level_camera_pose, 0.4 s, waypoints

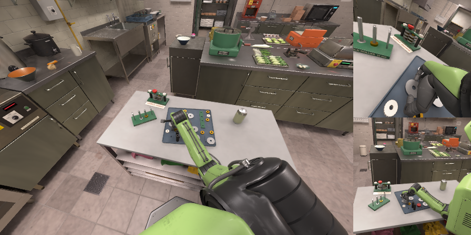R -30 635 493, -13 99 0, -2 0 100, 25, tips 16 19 106, 16 75 107, 6 43 71, -10 40 63. Head -28 49. Camera 634, 0 75 66, 100 0 0
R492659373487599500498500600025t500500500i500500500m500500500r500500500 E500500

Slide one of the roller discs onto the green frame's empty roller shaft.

R488651374487599499495500600010t501512497i502487496m500500496r500501495
